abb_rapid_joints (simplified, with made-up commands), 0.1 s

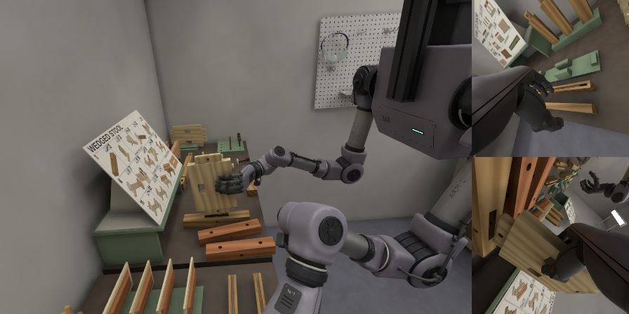R joints 1 2 112 59 -41 -141, 592 -175 965, 100 -6 -2, 5 100 -4, 18, tips 15 30 124, 22 63 126, 5 63 125, -12 62 122, -31 62 109. L joints 19 3 104 -27 -95 17, 509 376 947, -14 22 -97, -85 -52 1, 56, tips 15 -11 124, 24 -82 126, 5 -82 125, -14 -82 122, -36 -83 109. Torso joints 624. Base. Camera 593 604 1416, -8 -91 -40, -99 11 -5
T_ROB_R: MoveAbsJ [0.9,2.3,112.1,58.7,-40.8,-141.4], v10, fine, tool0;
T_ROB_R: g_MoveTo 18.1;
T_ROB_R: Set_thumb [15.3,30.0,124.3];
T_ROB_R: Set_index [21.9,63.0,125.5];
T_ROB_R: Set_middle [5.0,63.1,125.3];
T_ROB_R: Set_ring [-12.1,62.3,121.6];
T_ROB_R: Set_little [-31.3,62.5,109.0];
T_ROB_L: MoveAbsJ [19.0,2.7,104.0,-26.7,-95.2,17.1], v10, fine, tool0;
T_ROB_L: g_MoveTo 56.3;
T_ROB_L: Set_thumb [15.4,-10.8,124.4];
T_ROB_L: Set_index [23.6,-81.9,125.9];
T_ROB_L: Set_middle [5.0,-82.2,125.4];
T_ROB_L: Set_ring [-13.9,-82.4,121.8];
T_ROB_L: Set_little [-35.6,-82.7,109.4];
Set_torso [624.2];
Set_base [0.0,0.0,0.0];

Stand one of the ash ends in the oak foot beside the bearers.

T_ROB_R: MoveAbsJ [0.4,2.9,111.3,62.3,-39.0,-145.3], v150, fine, tool0;
T_ROB_R: g_MoveTo 3.2;
T_ROB_R: Set_thumb [17.3,60.8,111.3];
T_ROB_R: Set_index [20.8,45.3,119.1];
T_ROB_R: Set_middle [5.0,55.0,122.1];
T_ROB_R: Set_ring [-12.1,57.6,120.1];
T_ROB_R: Set_little [-35.3,61.2,109.0];
T_ROB_L: MoveAbsJ [19.1,2.7,103.9,-26.7,-95.2,17.1], v10, fine, tool0;
T_ROB_L: g_MoveTo 56.7;
T_ROB_L: Set_thumb [15.4,-10.9,124.4];
T_ROB_L: Set_index [23.7,-81.7,125.9];
T_ROB_L: Set_middle [5.0,-82.5,125.4];
T_ROB_L: Set_ring [-14.3,-81.8,121.8];
T_ROB_L: Set_little [-35.5,-82.6,109.1];
Set_base [0.0,-0.1,0.0];
